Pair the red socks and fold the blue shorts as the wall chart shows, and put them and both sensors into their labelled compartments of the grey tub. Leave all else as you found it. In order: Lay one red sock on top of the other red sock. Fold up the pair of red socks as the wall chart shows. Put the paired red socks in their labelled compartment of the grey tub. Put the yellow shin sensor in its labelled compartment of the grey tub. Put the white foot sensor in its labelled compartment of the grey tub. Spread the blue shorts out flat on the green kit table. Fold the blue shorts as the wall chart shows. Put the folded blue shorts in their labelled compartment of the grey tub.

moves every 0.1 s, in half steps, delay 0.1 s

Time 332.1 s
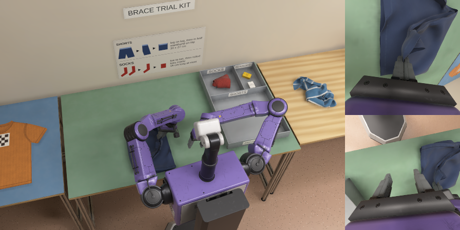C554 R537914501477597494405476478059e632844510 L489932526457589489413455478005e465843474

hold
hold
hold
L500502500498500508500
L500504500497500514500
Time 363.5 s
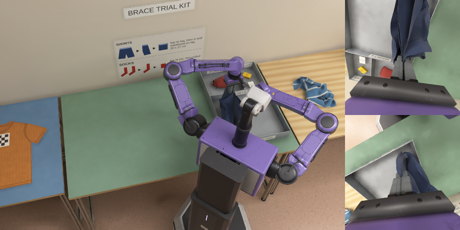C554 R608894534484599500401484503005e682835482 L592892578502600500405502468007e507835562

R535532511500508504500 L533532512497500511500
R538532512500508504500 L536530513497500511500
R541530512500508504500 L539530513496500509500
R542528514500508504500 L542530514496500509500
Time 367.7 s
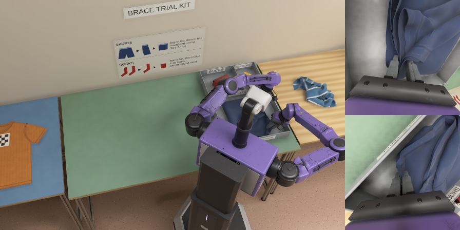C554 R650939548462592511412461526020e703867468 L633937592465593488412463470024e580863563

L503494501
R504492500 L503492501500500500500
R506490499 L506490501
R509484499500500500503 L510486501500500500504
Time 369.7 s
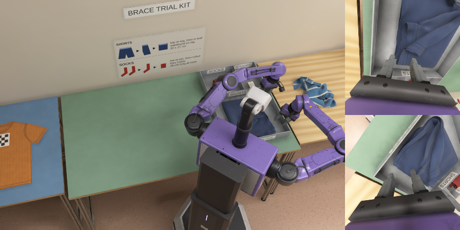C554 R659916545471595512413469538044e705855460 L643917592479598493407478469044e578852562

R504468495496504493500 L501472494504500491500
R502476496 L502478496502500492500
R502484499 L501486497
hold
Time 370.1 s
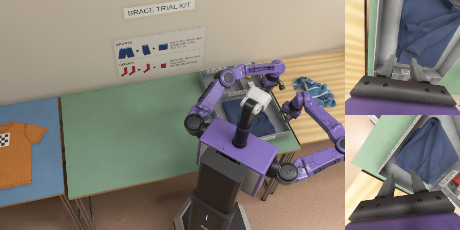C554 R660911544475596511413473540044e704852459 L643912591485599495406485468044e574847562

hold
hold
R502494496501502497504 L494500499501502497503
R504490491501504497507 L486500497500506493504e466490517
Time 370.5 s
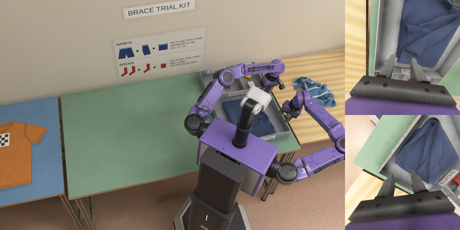C554 R660910544475596511413473541044e703851460 L643911591486599495406486468044e573846563

R506484487499506498500 L477500493502512487500e445482525
R507482484499508498505 L470500490502516485503e433480528
R508480483499508498500 L468502487503518482500
R510476482499508498505 L465502486502520480500
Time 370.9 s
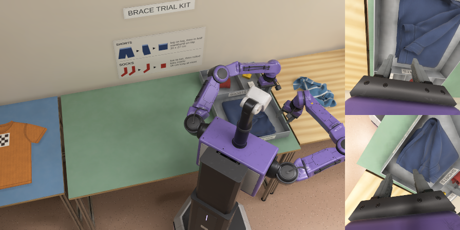C554 R661907542477597511414474544056e704850458 L640911590493600497404492474051e566843566

R512474481499510498500 L463504486502522477500
R511472479499510498505 L460502485502524477505
R512472478499512498500 L458504481503526475500
R512472478499510498505 L458504481503526475500
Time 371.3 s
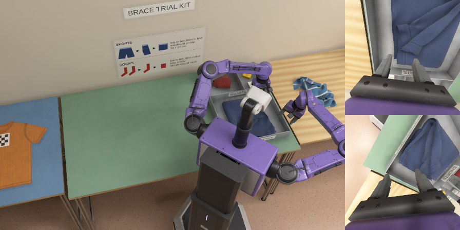C554 R663903539479597512416476548066e704849454 L634912588505600499401505487056e552841570

R512472478499510498500 L458504481503526475500e401516519
R512470478499510498505 L460504480501526476504
R512470478499512498500 L462504481501526476500
R512472478499512498504 L462506481500526477500
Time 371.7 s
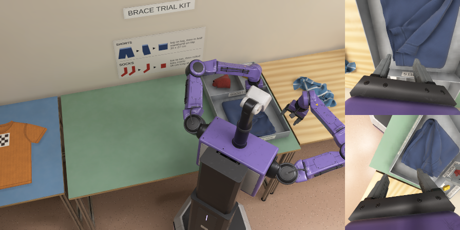C554 R665899535480597513419476553076e705847450 L627912584519598499402519501060e537842573

R511472476498512497500 L464508480500528477500
R512474478498510497504 L464510480498528478505
R511474479498508497500 L465512477496530474500
R510476482499508498503 L465514477493532474500
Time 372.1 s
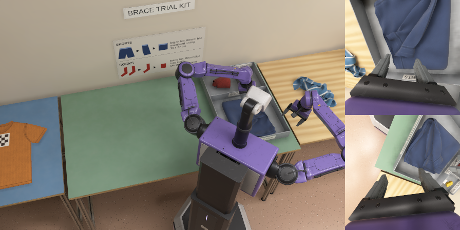C554 R667894531483598513422478559084e705846445 L621914581531595495407532516065e523847574

R508478483499508498500 L463516474490534473500
R509482485499508498500 L463520474490534473504
R509484488499506498500 L464522473489532474500
R507486489500506500503 L467522473489532474500
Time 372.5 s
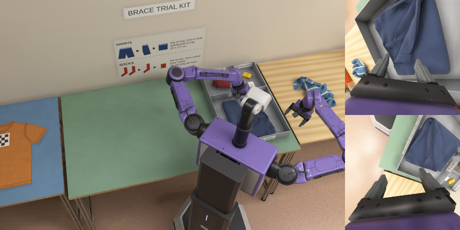C554 R669891529484598514424479562087e705845442 L615916577544588483417547531069e511855573

R505490492 L471524473489530479500
R504492495500502500500 L476526473490526480500
R501496497 L482526476492520486500
L488524481494514490500
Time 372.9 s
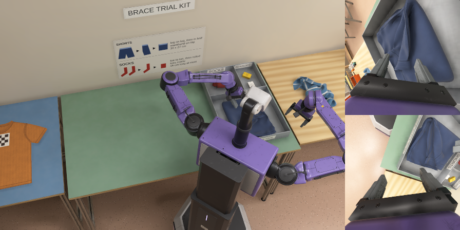C554 R670889527485598514426479564090e705844441 L610920573551581471430558541069e502862571

L496524486
R500500500 L502526487
L507528489e508512505
L511528488e511512507
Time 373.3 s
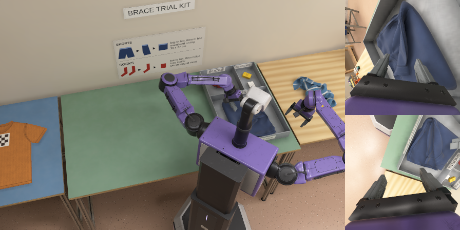C554 R669889527485598514426479564090e704844441 L610924570552579467434562542069e501865570

L514528489
L515524490
L515522490
L515518490
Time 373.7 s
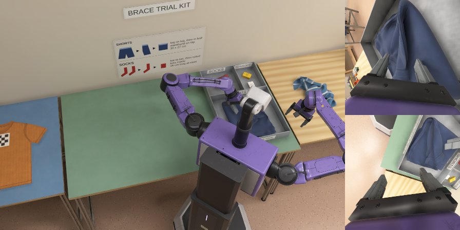C554 R669889527485598514426479564090e704844441 L612929569552579466434562542069e503866571

L519512488
L519508488
L522506486
L522506486
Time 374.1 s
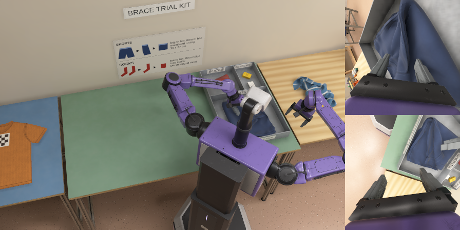C554 R669889527485598514426479564090e704844441 L615931567552579467434562542069e506866573

L522504486
L522504486
L519502488
L515502490
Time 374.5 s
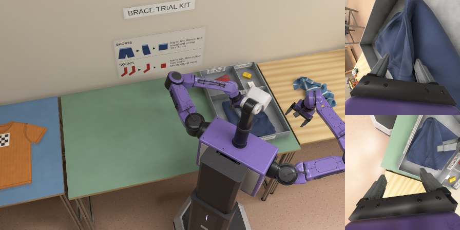C554 R670889527485598514426479564090e704844441 L618932565552579467433562542069e509866574

L510500494
hold
hold
hold
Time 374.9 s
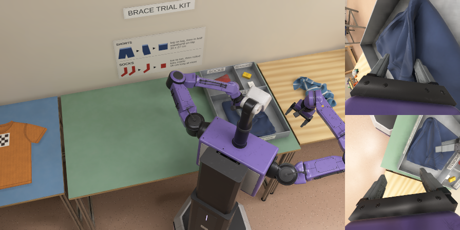C554 R670889527485598514426479564090e704844441 L620932564552579467433562542069e511865575

L502500496
L507498496
L512498493
L518498491
L520498490
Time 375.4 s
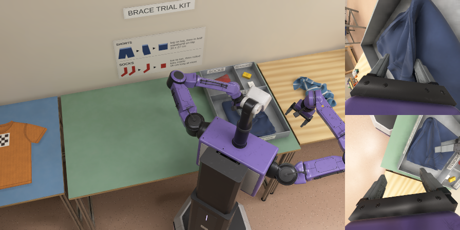C554 R669889527485598514426479564090e704844441 L621932563552579467434562542069e512865575

L522496491e520502506
L524494492
L523492495
L524490497
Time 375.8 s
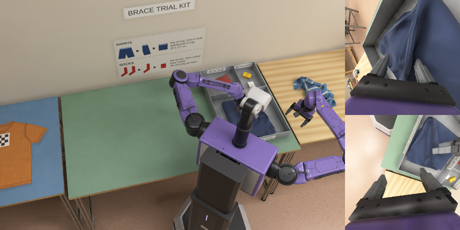C554 R670889527485598514426479564090e704844441 L625931561552579467434561542069e515865576

L526488496
L528488496
L528488496
L531488497
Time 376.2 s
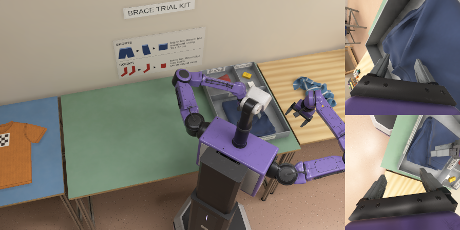C554 R669889527485598514426479564090e704844441 L629929561552579466433561542069e519864577

L531488497503500501500
L534490498
L536492497504500502500
L536494497502500503500
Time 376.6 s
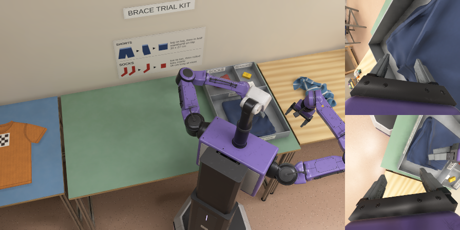C554 R669889527485598514426479564090e704844441 L634928561551579467433561543069e524862578

L536494497502500503500
L537494496502500503500e542498502
L537494496503500505500
L538496493
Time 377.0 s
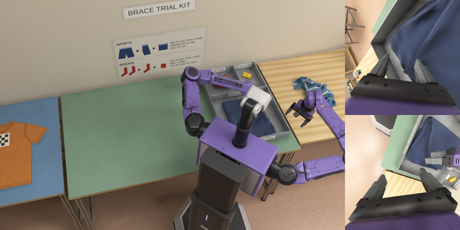C554 R670889527485598514426479564090e704844441 L640927560550581468432559544069e531861578

L538498493503498505500
L537498491503496505500
L536498494503496505500
L533498496505496504500
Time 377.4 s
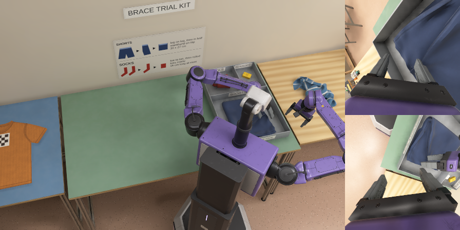C554 R670889527485598514426479564090e704844441 L646926559547583470430556544069e539859578

L529496501505496504503
L525492506504494507500
L521486508505492508504
L519478512506488513500
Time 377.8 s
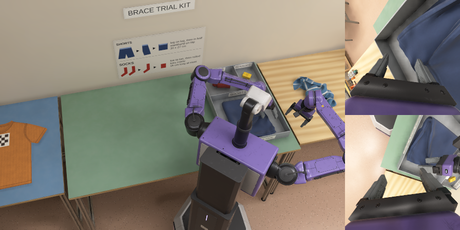C554 R670889527485598514426479564090e704844441 L651926559545585473427553543074e545857577

L516472514507486515503
L513464518508484516500
L513456520508482516504e529462482
L512450523508480516500
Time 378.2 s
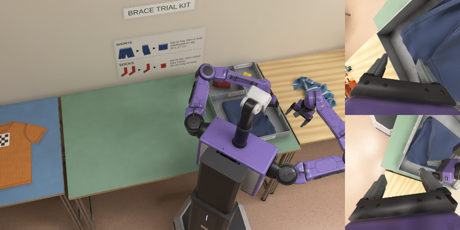C554 R670889527485598514426479564090e704844441 L654921561540589480420545539081e550852575

L511448521506480517504
L508448521507480519500
L508448521507480519503
L504450518508482516500
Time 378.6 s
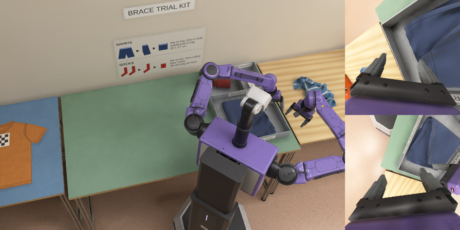C554 R670889527485598514426479564090e704844441 L656913565533594487412535531088e555845571

L504454518507484515500
L501460516506486513500
L501468513504488510500
L500480507503492508500
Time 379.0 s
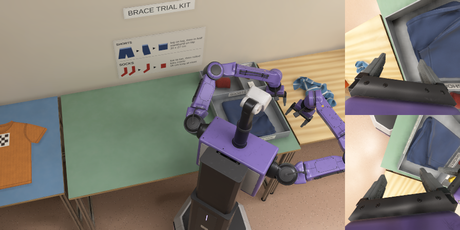C554 R670889527485598514426479564090e704844441 L656905568526596493407526524088e559839567

L500490504502496503503
hold
hold
hold
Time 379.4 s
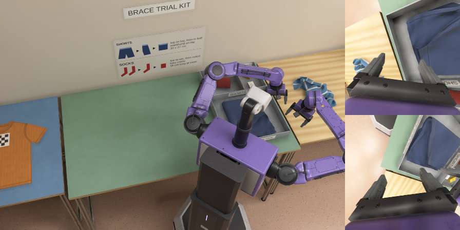C554 R670889527485598514426479564090e704844441 L656904569524597495405524522091e561837565

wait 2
L487494498e485502507
L475488497499502498500
L458480498499504498500
L448476497499504498500
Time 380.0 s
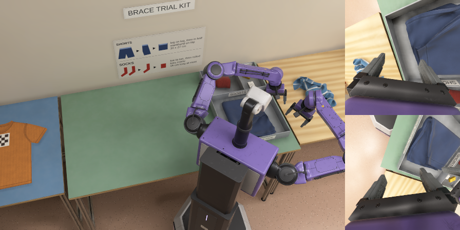C554 R670889527485598514426479564090e705844441 L654903568524597495406525522091e559837566

L439470496499506498500
L430468494
L423464494499506498500
L418462492499506498500e413488505
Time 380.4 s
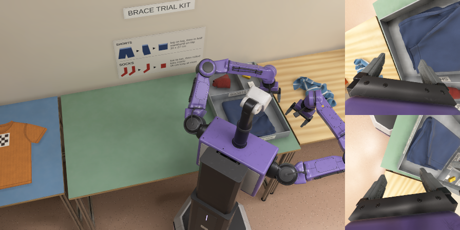C554 R670889527485598514426479564090e704844441 L644898568525597494407526525091e549834567

L412460491499508498500e408494503
L409458491499508498500e404498501
L405456491497508499500e402500495
L405454491497508499500e402502490
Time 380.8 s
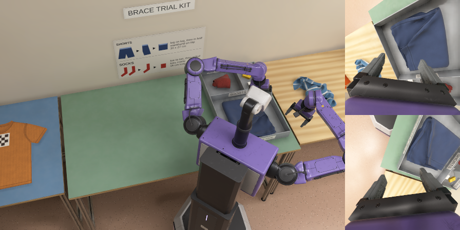C554 R670889527485598514426479564090e704844441 L630892566526596493408527528091e534832568

L405456491497508499500e403508488
L408456492499508498500e406514485
L410458492499506498500
L413458493499506498500
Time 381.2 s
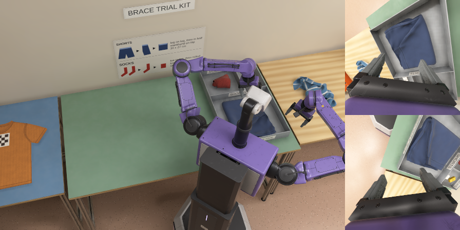C554 R670889527485598514426479564090e704844441 L615884565528596491410529532091e518834566

L418462492497506499500
L423464494497506499503
L433468495497506499500
L440472495500506500500
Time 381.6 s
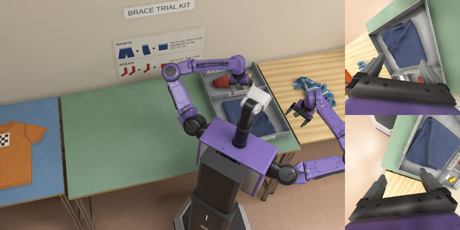C554 R669889527485598514426479564090e704844441 L602878564529595489411531535094e505837563

L452478495
L462482495500504500500
L476488499
hold
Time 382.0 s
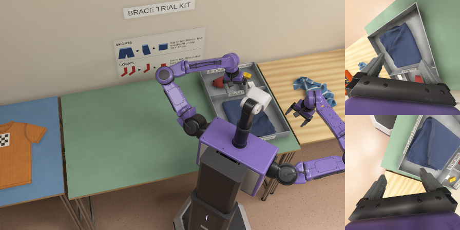C554 R669889527485598514426479564090e704844441 L594874563529595488412531537094e497840560

hold
L500500500
hold
hold
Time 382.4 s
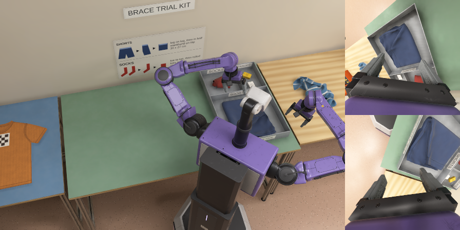C554 R670889527485598514426479564090e704844441 L593874563529595488413531537094e496841560

hold
hold
hold
hold
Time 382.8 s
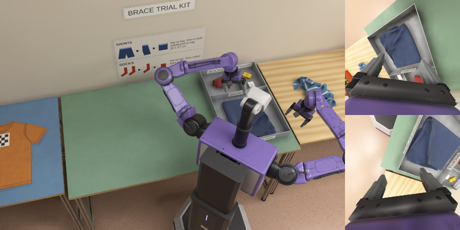C554 R669889527485598514426479564090e704844441 L593874563529595488413531537094e496841560

hold
hold
hold
hold
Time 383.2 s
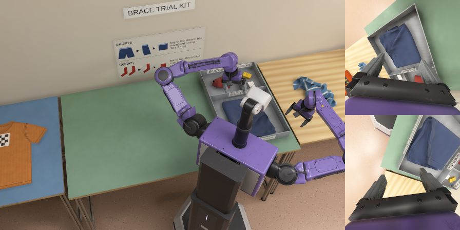C554 R670889527485598514426479564090e704844441 L593874563529595488413531537094e496841560

done
